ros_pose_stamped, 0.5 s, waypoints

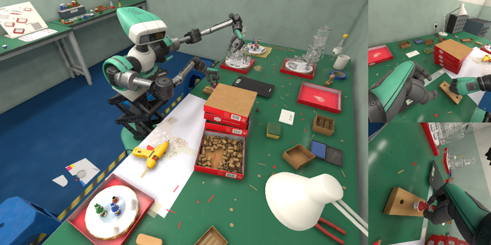R 513 226 76, 53 -18 -83, 33 94 1, 5, tips 15 32 124, 16 61 125, 7 45 63, -10 42 56, -22 41 51. L 539 400 260, -24 -62 -74, -93 37 -1, 16, tips 15 -25 124, 15 -68 126, 7 -43 74, -10 -40 66, -21 -39 60. Base. Camera 921 -846 809, -38 61 -70, 86 51 -2
right_pose: {position: {x: 0.5130, y: 0.2258, z: 0.0755}, orientation: {x: 0.161, y: 0.942, z: -0.044, w: 0.291}}
right_gripper: {position: 0.0052}
right_thumb: {thumb_x: 0.0150, thumb_y: 0.0325, thumb_z: 0.1242}
right_index: {index_x: 0.0158, index_y: 0.0606, index_z: 0.1252}
right_middle: {middle_x: 0.0067, middle_y: 0.0447, middle_z: 0.0629}
right_ring: {ring_x: -0.0097, ring_y: 0.0417, ring_z: 0.0564}
right_little: {little_x: -0.0215, little_y: 0.0412, little_z: 0.0512}
left_pose: {position: {x: 0.5394, y: 0.4005, z: 0.2600}, orientation: {x: 0.523, y: -0.774, z: 0.203, w: 0.294}}
left_gripper: {position: 0.0157}
left_thumb: {thumb_x: 0.0152, thumb_y: -0.0252, thumb_z: 0.1244}
left_index: {index_x: 0.0151, index_y: -0.0684, index_z: 0.1255}
left_middle: {middle_x: 0.0065, middle_y: -0.0433, middle_z: 0.0739}
left_ring: {ring_x: -0.0100, ring_y: -0.0400, ring_z: 0.0661}
left_little: {little_x: -0.0212, little_y: -0.0388, little_z: 0.0598}
base: {forward: 0.0000, left: 0.0000, turn_left: 0.000}

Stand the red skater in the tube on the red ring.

right_pose: {position: {x: 0.5104, y: 0.1579, z: 0.1386}, orientation: {x: 0.181, y: 0.938, z: -0.049, w: 0.290}}
right_gripper: {position: 0.0000}
right_thumb: {thumb_x: 0.0161, thumb_y: 0.0465, thumb_z: 0.1201}
right_index: {index_x: 0.0179, index_y: 0.0468, index_z: 0.1204}
right_middle: {middle_x: 0.0067, middle_y: 0.0447, middle_z: 0.0628}
right_ring: {ring_x: -0.0106, ring_y: 0.0424, ring_z: 0.0556}
right_little: {little_x: -0.0215, little_y: 0.0419, little_z: 0.0504}
left_pose: {position: {x: 0.5392, y: 0.4004, z: 0.2603}, orientation: {x: 0.523, y: -0.774, z: 0.203, w: 0.294}}
left_gripper: {position: 0.0160}
left_thumb: {thumb_x: 0.0154, thumb_y: -0.0251, thumb_z: 0.1244}
left_index: {index_x: 0.0145, index_y: -0.0676, index_z: 0.1255}
left_middle: {middle_x: 0.0064, middle_y: -0.0434, middle_z: 0.0738}
left_ring: {ring_x: -0.0101, ring_y: -0.0400, ring_z: 0.0658}
left_little: {little_x: -0.0213, little_y: -0.0393, little_z: 0.0595}
